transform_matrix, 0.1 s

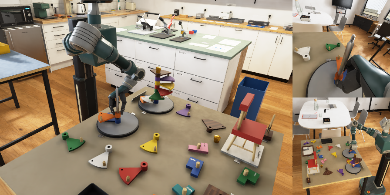R 412 -214 70, 30 -30 -91, -70 -71 0, 11, tips 16 27 124, 15 62 126, 7 45 63, -10 42 56, -22 42 51. Base. Camera 1015 -834 623, -50 72 -48, 81 59 4
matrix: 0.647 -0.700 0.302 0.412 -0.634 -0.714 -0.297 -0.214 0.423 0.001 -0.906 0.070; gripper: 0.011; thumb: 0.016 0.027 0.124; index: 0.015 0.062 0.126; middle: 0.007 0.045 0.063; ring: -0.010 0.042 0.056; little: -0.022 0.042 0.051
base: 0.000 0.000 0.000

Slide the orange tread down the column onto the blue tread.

matrix: 0.656 -0.691 0.305 0.411 -0.626 -0.723 -0.292 -0.214 0.422 0.001 -0.907 0.066; gripper: 0.000; thumb: 0.020 0.065 0.107; index: 0.024 0.024 0.105; ring: -0.011 0.042 0.056
